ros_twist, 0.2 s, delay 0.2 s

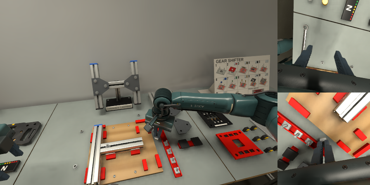R 423 -161 905, 0 0 -100, 58 82 0, 6. L 349 336 993, 0 0 -100, 100 0 0, 58. Base. Camera 115 -16 1381, 79 -15 -59, -18 -98 0

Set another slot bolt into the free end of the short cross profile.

right_twist: {linear: {x: -0.026, y: 0.096, z: 0.018}, angular: {x: 0.04, y: -0.01, z: -1.62}}
right_gripper: {position: 0.000}
left_twist: {linear: {x: 0.000, y: 0.000, z: 0.000}, angular: {x: 0.00, y: 0.00, z: 0.00}}
left_gripper: {position: 0.058}
cmd_vel: {linear: {x: 0.000, y: 0.000}, angular: {z: 0.00}}
